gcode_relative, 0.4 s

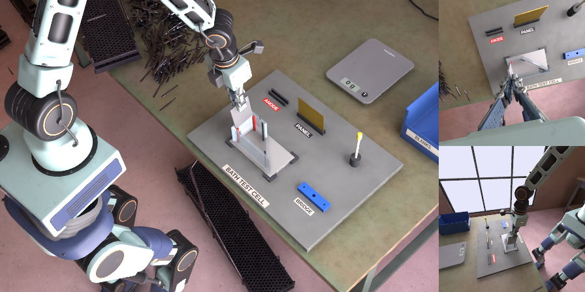R 432 -162 180, 12 -3 -99, -15 -99 1, 4. Camera -216 -786 1290, 38 43 -82, 64 -76 -9

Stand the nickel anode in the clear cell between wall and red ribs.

G91 G1 X9.6 Y-3.0 Z-26.7 A1.2 B5.7 C0.0 S0.3
